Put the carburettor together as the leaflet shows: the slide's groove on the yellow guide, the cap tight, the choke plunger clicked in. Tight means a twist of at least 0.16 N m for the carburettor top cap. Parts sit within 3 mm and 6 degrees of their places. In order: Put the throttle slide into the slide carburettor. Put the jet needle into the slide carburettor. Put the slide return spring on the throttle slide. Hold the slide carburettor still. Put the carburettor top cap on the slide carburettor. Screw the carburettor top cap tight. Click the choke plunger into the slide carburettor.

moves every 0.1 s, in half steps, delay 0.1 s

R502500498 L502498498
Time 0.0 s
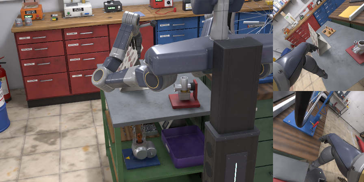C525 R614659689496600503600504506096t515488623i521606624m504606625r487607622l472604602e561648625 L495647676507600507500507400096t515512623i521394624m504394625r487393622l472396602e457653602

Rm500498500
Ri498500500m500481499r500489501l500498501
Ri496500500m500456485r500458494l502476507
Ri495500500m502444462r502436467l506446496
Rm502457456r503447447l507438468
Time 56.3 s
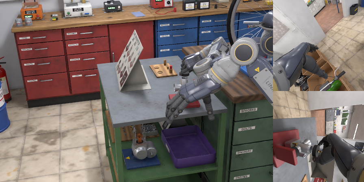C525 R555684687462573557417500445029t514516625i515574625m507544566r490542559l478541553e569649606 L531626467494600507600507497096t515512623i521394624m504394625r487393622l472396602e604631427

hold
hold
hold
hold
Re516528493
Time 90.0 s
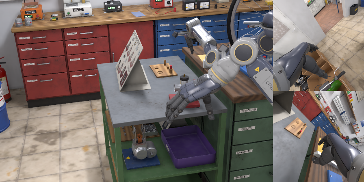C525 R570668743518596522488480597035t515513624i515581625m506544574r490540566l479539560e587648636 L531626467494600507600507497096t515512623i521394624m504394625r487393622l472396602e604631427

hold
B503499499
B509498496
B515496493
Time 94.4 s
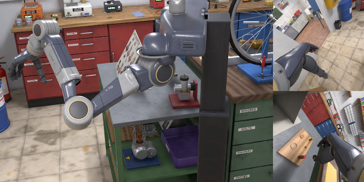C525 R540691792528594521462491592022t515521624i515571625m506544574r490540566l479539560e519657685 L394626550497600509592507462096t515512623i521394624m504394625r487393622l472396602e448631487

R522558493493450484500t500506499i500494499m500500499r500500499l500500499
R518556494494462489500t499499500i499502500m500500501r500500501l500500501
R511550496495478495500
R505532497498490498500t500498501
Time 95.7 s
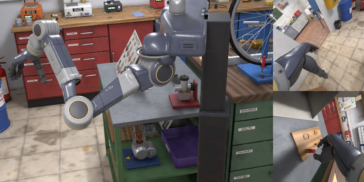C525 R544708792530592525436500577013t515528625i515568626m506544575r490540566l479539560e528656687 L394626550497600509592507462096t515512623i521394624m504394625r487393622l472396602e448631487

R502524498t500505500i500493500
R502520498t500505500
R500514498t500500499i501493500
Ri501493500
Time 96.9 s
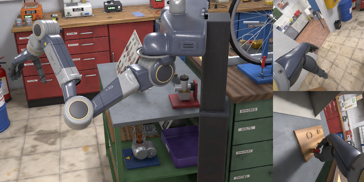C525 R545712792530592525436500577004t515532625i516558626m506544570r490540562l479539556e529656687 L394626550497600509592507462096t515512623i521394624m504394625r487393622l472396602e448631487

R501440496
R503428478499510504500
R507432450498524508500
R510442428498532510500e455544455
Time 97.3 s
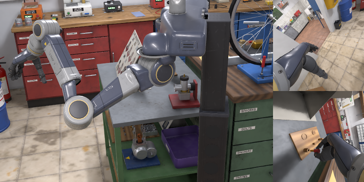C525 R545699787529593522442498582004t515532625i516558626m506544568r490541561l479540555e524660683 L394626550497600509592507462096t515512623i521394624m504394625r487393622l472396602e448631487

R512456417497544512500
R513472411495556513500
R514478409493562513500
R514478409494564509500
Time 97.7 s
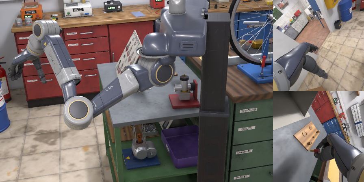C525 R547691767526596510478496597004t515532625i516558626m506544568r490541561l479540555e515669671 L394626549497600509592507462096t515512623i521394624m504394625r487393622l472396602e448631487

R514478409494564507500
R514478409493564505500t502506499
R514478409491564502500
R514478409492562500500
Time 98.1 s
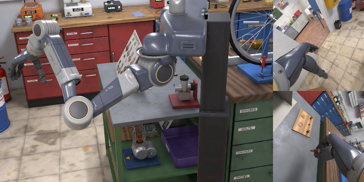C525 R549686747523597494526500597004t515532625i516558626m506544568r490541561l479540555e510674662 L394626549497600509592507462096t515512623i521394624m504394625r487393622l472396602e448631487

R513478411493562496500
R513480411491564494500
R514480409490564492500
R514482407488562489500
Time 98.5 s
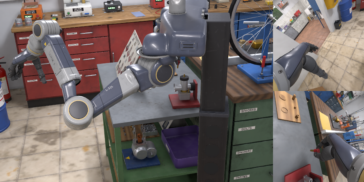C525 R551682727520596479567502574004t516532625i516558626m506544568r490541561l479540555e506676657 L394626549497600509592507462096t515512623i521394624m504394625r487393622l472396602e448631487

R514484401488556489500
R515486395490550490500e488508471
R514496407493534492500e482508461
R509506430495516495500e483508457
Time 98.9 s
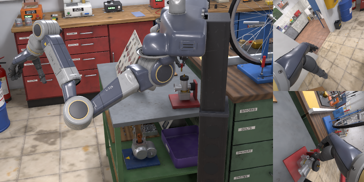C525 R553679705517593467589500546004t516532625i516558626m506544568r490541561l479540555e504677650 L394626549497600509592507462096t515512623i521394624m504394625r487393622l472396602e448631487

R507512461e488506469
R505514487e491502484
hold
hold
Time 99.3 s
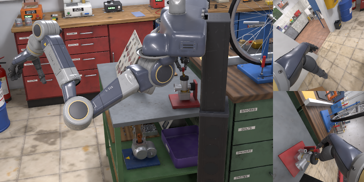C525 R554682700517592465590500544004t516532625i516558626m506544568r490541561l479540555e502678645 L394626549497600509592507462096t515512623i521394624m504394625r487393622l472396602e448631487

hold
R502500498
hold
R502506498500502502500
R500514498497502503500e491496496
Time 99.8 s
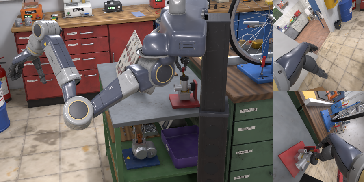C525 R554682700517592465590500544004t516532625i516558626m506544568r490541561l479540555e502678646 L394626549497600509592507462096t515512623i521394624m504394625r487393622l472396602e448631487

R500518500497500503500e487494495
R502520500497498503500e489496495
R502520498497500505500
R500520498
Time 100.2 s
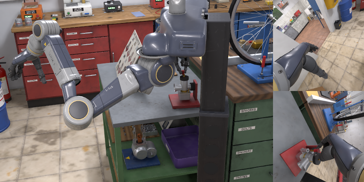C525 R554687700514592462590504544004t516532625i516558626m506544568r490541561l479540555e500678645 L394626549497600509592507462096t515512623i521394624m504394625r487393622l472396602e448631487

R502522498500500502500
R502524498
R502522500
R502516500
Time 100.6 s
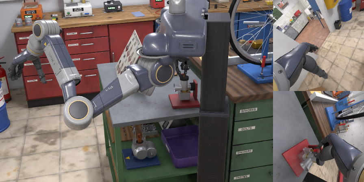C525 R554692699513592462590505544004t516532625i516558626m506544568r490541561l479540555e502679642 L394626549497600509592507462096t515512623i521394624m504394625r487393622l472396602e448631487

R502508498
R502502498
hold
hold
Rt500506498
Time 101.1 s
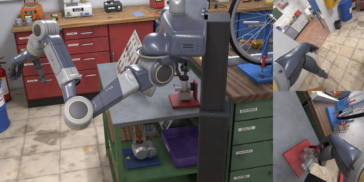C525 R554693699513592462590505544004t516532625i516558626m506544568r490541561l479540555e503679641 L394626549497600509592507462096t515512623i521394624m504394625r487393622l472396602e448631487

hold
R502500500
hold
R502500498
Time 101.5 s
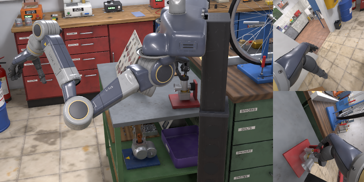C525 R554693700513592462590505544004t515532625i516558626m506544568r490541561l479540555e503679642 L394626549497600509592507462096t515512623i521394624m504394625r487393622l472396602e448631487

R502500498
hold
Rt501509498i501492498
R502504500t502518494i503483494
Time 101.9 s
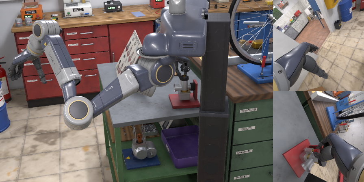C525 R554693700513592462590505544004t515532625i516558626m506544568r490541561l479540555e503679641 L394626549497600509592507462096t515512623i521394624m504394625r487393622l472396602e448631487

R502508498t503528488i505473488m500500498r500501499l500500499
R502510498t504531486i506469485m500500497r500501498l500501498
R502514500t503531486i505469484r500501497
R502516500m500500497l500501498
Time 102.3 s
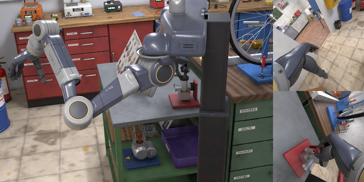C525 R554695700513592462590505543002t515534624i516557626m507544566r490542559l478541553e504680640 L394626549497600509592507462096t515512623i521394624m504394625r487393622l472396602e448631487

R502516498r499501498l500501498
R502518498t504531486m500501498r499501498
R502520498 L504498501
R502522498
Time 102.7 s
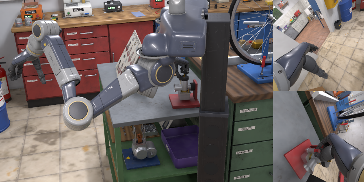C525 R554697700514592463590504544002t514534624i516557626m507545564r490543556l478542551e504680639 L394626549497600509592507462096t515512623i521394624m504394625r487393622l472396602e448631486

hold
R502522498
hold
R502514498
R504506499
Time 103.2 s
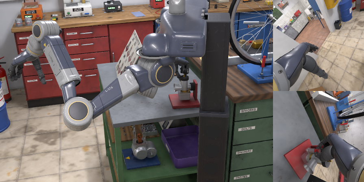C525 R554697700514592463590504544002t514534624i516557626m507545563r490543556l478542551e504680639 L394626549497600509592507462096t515512623i521394624m504394625r487393622l472396602e448632486

R504500499
R502496498
R502492498
R502492498
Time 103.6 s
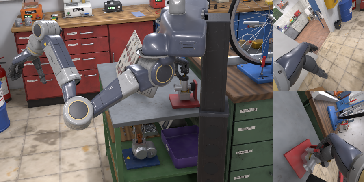C525 R554696700513592462590505543003t515533624i517557626m507545563r490543556l478542551e504680640 L394626549497600509592507462096t515512623i521394624m504394625r487393622l472396602e448631487

R502492500
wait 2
R502494498t501517495i502484494
Rt499500500i500499500
R502478500t500499500i500502500
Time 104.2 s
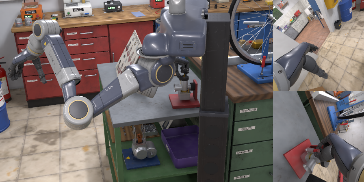C525 R554696700513592462590505544003t516533625i517557626m507545563r490543556l478542551e504680640 L394626549497600509592507462096t515512623i521394624m504394625r487393622l472396602e448631487

R502456498t500498500i500503500
R501426496t500498499i500503499
R498408489t500494500i499508500m500500502r500499502l500499501e442456551
R491410467t500493500i499510500m500499505r500498504l501498505e422446530
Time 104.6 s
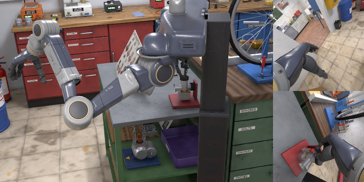C525 R554683699513592463590505544008t516530625i517560626m507545563r490543556l478542551e496674648 L394626549497600509592507462096t515512623i521394624m504394625r487393622l472396602e448631487

R480422440i499508500m500499504r500499503l500499503e420448501
R477434427t499498500m500498505r500499507l501499505e424450481
R479446428i499501500m500500506l501499504e428446472
R487462446l501499504e442450473
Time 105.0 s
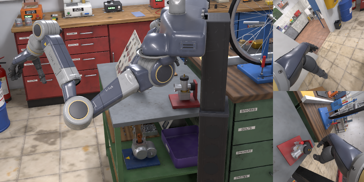C525 R549667687513592463590505544017t515524625i516569626m507543569r490541562l478540556e480663646 L394626549497600509592507462096t515512623i521394624m504394625r487393622l472396602e448631487

R493478468m500500502r500500502l500500502e461462481
R497490487m500500502l500500501e480480489
R500498498e495494495
hold
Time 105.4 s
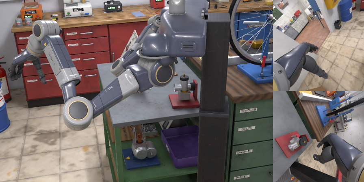C525 R548662680513592462590505544018t515524625i515569626m507543573r490541565l478539559e474658644 L394626549497600509592507462096t515512623i521394624m504394625r487393622l472396602e448631487

hold
hold
hold
hold
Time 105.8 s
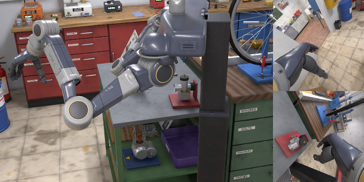C525 R548663680513592462590505544018t515524625i515569626m507543574r490541566l478539559e474658644 L394626549497600509592507462096t515512623i521394624m504394625r487393622l472396602e448631486

hold
hold
hold
hold
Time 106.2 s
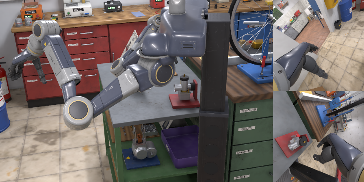C525 R548663681513592462590505544018t515524625i515569626m507543574r490541566l478539559e474658644 L394626549497600509592507462096t515512623i521394624m504394625r487393622l472396602e448631486

hold
hold
hold
hold
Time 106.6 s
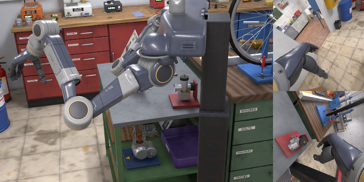C525 R548663681513592462590505544018t515524625i515569626m507543574r490541566l478539559e474658644 L394626549497600509592507462096t515512623i521394624m504394625r487393622l472396602e448631486

done
